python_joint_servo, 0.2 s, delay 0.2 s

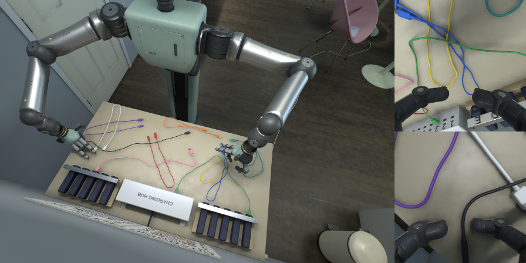R joints 75 53 -96 73 -74 11 56, 519 -374 3, -14 21 -97, 60 80 9, 26, tips 0 -23 128, 23 102 130, 0 21 131, -23 103 129. L joints 103 85 -109 111 -70 2 -13, 464 440 138, 20 -15 -97, 63 78 1, 25, tips 0 23 129, 23 -103 129, 0 -20 131, -23 -103 129. Torso joints 770. Base. Camera 768 305 966, -46 -8 -89, -26 96 5
right.servo_j([1.312, 0.919, -1.668, 1.273, -1.293, 0.185, 0.980])
right.gripper.move(0.026)
right.move_thumb(0.000, -0.023, 0.128)
right.move_index(0.023, 0.102, 0.130)
right.move_middle(0.000, 0.021, 0.131)
right.move_ring(-0.023, 0.103, 0.129)
left.servo_j([1.801, 1.475, -1.899, 1.932, -1.220, 0.037, -0.229])
left.gripper.move(0.025)
left.move_thumb(0.000, 0.023, 0.129)
left.move_index(0.023, -0.103, 0.129)
left.move_middle(0.000, -0.020, 0.131)
left.move_ring(-0.023, -0.103, 0.129)
torso.move(0.770)
base.move(0.000, 0.000, 0.000)

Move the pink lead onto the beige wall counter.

right.servo_j([1.358, 0.982, -1.663, 1.453, -1.294, 0.053, 0.987])
right.move_thumb(0.000, -0.022, 0.129)
right.move_index(0.023, 0.103, 0.129)
left.servo_j([1.802, 1.477, -1.899, 1.933, -1.220, 0.037, -0.229])
left.move_thumb(0.000, 0.022, 0.129)
left.move_ring(-0.023, -0.103, 0.128)
